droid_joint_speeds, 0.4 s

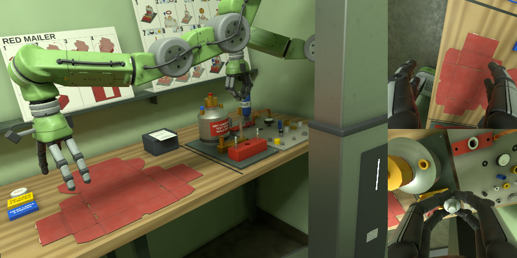R joints -45 -19 72 59 118 150 -105, 360 85 195, -1 -1 -100, -4 -100 1, 0, tips 19 -8 144, 18 8 145, -18 9 144, -18 -10 145. L joints 91 32 33 36 136 126 -112, 73 763 179, 0 0 -100, 92 40 0, 126, tips 18 74 147, 18 -74 147, -18 -74 147, -18 74 147. Torso joints 812. Base. Camera -633 701 458, 88 -35 -31, -41 -91 -12

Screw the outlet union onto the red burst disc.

[-0.10, 1.01, -0.10, -0.98, 0.15, -0.19, -1.10, 1.00, 0.000, 0.000, 0.000, 0.000, 0.000, 0.000, 0.000, 0.000, 0.000, 0.000, 0.000, 0.000, 0.00, -0.01, 0.01, 0.01, -0.01, 0.01, -0.01, 0.00, 0.000, 0.000, 0.000, 0.000, 0.000, 0.000, 0.000, 0.000, 0.000, 0.000, 0.000, 0.000, 0.000, 0.000, 0.000, 0.000]
